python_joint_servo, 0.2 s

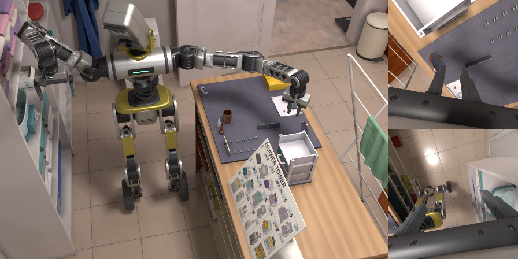R joints 2 136 25 94 -40 105 -159, 323 -336 457, 0 0 -100, 0 -100 0, 110. L joints 82 75 -59 55 69 -110 -67, 376 645 225, -7 7 -100, -67 -74 -1, 30. Torso joints 460. Base. Camera 1616 -42 1547, -67 13 -73, 19 98 -1
right.servo_j([0.027, 2.380, 0.428, 1.634, -0.693, 1.838, -2.778])
right.gripper.move(0.110)
left.servo_j([1.425, 1.313, -1.024, 0.968, 1.203, -1.915, -1.163])
left.gripper.move(0.030)
torso.move(0.460)
base.move(0.000, 0.000, 0.000)

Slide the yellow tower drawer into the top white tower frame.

left.servo_j([1.330, 1.439, -0.990, 1.042, 1.319, -1.882, -0.860])
